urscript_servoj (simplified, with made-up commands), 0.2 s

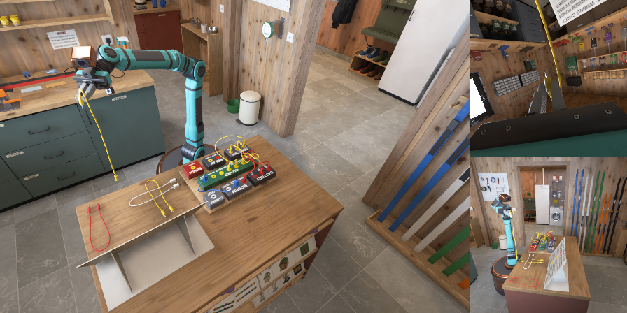R joints 46 -11 83 47 42 -46, 578 -383 529, 94 -27 -21, 28 96 0, 12. Base. Camera 1442 -65 979, -71 20 -67, 23 97 4
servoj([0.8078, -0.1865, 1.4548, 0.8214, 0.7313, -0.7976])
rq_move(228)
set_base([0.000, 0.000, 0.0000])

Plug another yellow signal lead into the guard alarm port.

servoj([0.6931, -0.1548, 1.5101, 0.9104, 0.6131, -0.8989])
rq_move(255)
